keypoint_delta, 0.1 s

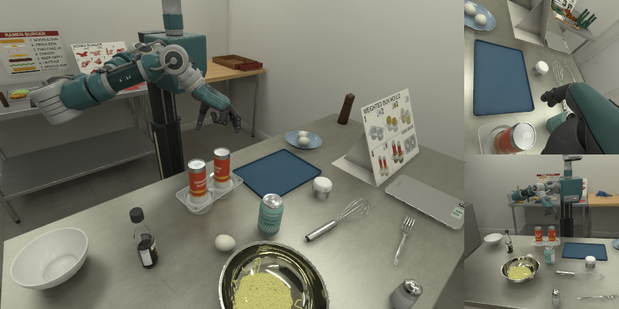R -36 322 638, 0 100 0, 100 0 -1, 96, tips 15 -11 123, 24 105 124, 6 106 126, -10 40 66, -21 39 59. Base. Camera 568, 2 55 84, 100 -3 0

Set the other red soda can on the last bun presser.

R493489506500500501500501501t500499500i500500500m500501500r500500500l500500500 B500500500
